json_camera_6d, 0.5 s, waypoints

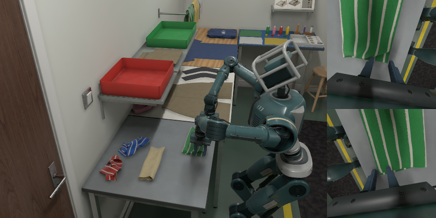R 280 134 1882, 1 90 43, -95 -13 29, 27. L 205 244 1685, 3 86 51, 95 14 -28, 40. Base. Camera 1095, -3 -86 -51
{"right": {"position": [0.280, 0.134, 1.882], "rotation": [-0.321, 0.412, -0.853, -0.947, -0.134, 0.291], "gripper": 0.027}, "left": {"position": [0.205, 0.244, 1.685], "rotation": [0.313, -0.491, 0.813, 0.949, 0.138, -0.282], "gripper": 0.040}, "base": [0.000, 0.000, 0.000]}

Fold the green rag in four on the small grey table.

{"right": {"position": [0.280, 0.134, 1.882], "rotation": [-0.321, 0.412, -0.853, -0.947, -0.134, 0.291], "gripper": 0.027}, "left": {"position": [0.200, 0.249, 1.684], "rotation": [0.321, -0.487, 0.812, 0.947, 0.150, -0.284], "gripper": 0.040}, "base": [0.000, 0.000, 0.000]}
